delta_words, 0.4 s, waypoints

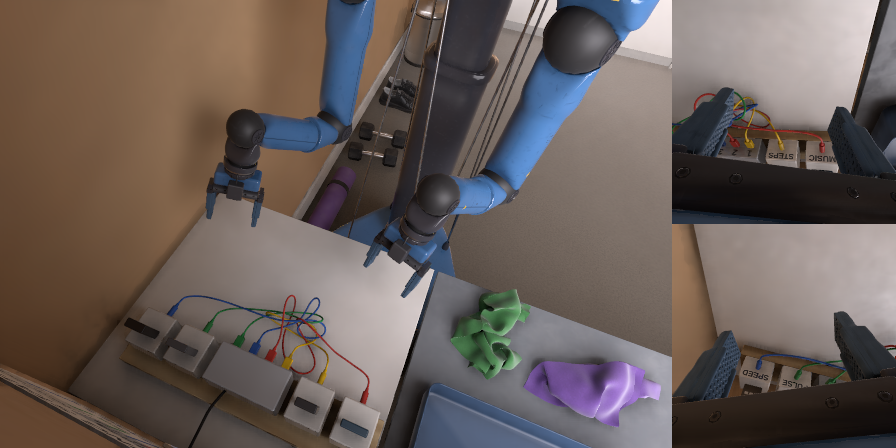R -216 758 550, -24 93 -28, 97 24 -4, 90. L 134 758 402, -29 93 -24, 75 7 -66, 90. Base. Camera 1656, 2 82 57, 100 -3 0

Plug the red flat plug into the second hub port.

done
